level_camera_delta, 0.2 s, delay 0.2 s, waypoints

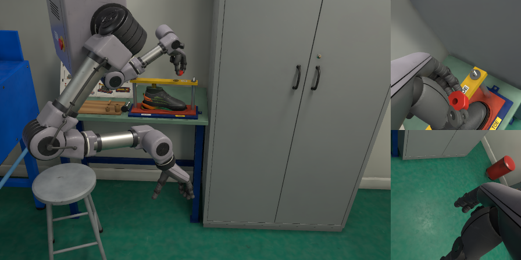R -54 809 922, -20 96 -22, 80 29 52, 96, tips 15 -12 123, 26 105 124, 5 106 125, -16 106 122, -40 102 103. L -50 657 1670, 6 99 -12, -42 -9 -90, 28, tips 15 -26 124, 22 -68 125, 5 -70 125, -12 -43 56, -28 -40 51. Base. Camera 1691, 2 51 86, 100 -4 0

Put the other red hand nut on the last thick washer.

R500500500500500500500t500500500i500500500 L556504525510529502486t502477493i499509497m500511496r500500500l500501501 B500500500
